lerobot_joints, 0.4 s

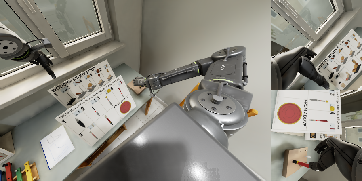R joints 74 82 -112 130 6 -42 33, 432 -313 184, 40 -42 -81, 69 72 -3, 38, tips 13 14 104, 18 65 105, 4 64 105, -10 65 102, -23 66 92. L joints 123 29 -112 101 81 -67 74, 564 75 442, 0 0 -100, -100 0 0, 81, tips 13 10 103, 18 -89 104, 3 -90 105, -11 -90 102, -24 -88 86. Torso joints 792. Base. Head -36 55. Camera 111 -44 711, 46 -34 -82, -59 -81 0
{"right_j1.pos": 73.6, "right_j2.pos": 81.8, "right_j3.pos": -111.9, "right_j4.pos": 130.1, "right_j5.pos": 5.5, "right_j6.pos": -42.2, "right_j7.pos": 32.9, "right_grip.pos": 47, "right_thumb_x.pos": 13.0, "right_thumb_y.pos": 13.8, "right_thumb_z.pos": 104.3, "right_index_x.pos": 17.5, "right_index_y.pos": 64.6, "right_index_z.pos": 105.5, "right_middle_x.pos": 3.8, "right_middle_y.pos": 64.1, "right_middle_z.pos": 105.5, "right_ring_x.pos": -10.2, "right_ring_y.pos": 65.1, "right_ring_z.pos": 102.0, "right_little_x.pos": -23.4, "right_little_y.pos": 66.4, "right_little_z.pos": 91.9, "left_j1.pos": 122.8, "left_j2.pos": 29.2, "left_j3.pos": -112.4, "left_j4.pos": 100.8, "left_j5.pos": 81.2, "left_j6.pos": -66.8, "left_j7.pos": 74.2, "left_grip.pos": 100, "left_thumb_x.pos": 12.6, "left_thumb_y.pos": 10.3, "left_thumb_z.pos": 103.3, "left_index_x.pos": 17.7, "left_index_y.pos": -89.1, "left_index_z.pos": 104.2, "left_middle_x.pos": 3.3, "left_middle_y.pos": -89.6, "left_middle_z.pos": 105.2, "left_ring_x.pos": -10.5, "left_ring_y.pos": -90.1, "left_ring_z.pos": 102.1, "left_little_x.pos": -23.7, "left_little_y.pos": -87.9, "left_little_z.pos": 85.7, "t1.pos": 791.8, "forward.pos": 0.0, "left.pos": 0.0, "turn_left.pos": 0.0, "pan.pos": -36.1, "tilt.pos": 55.3}

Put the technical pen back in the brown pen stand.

{"done": true}
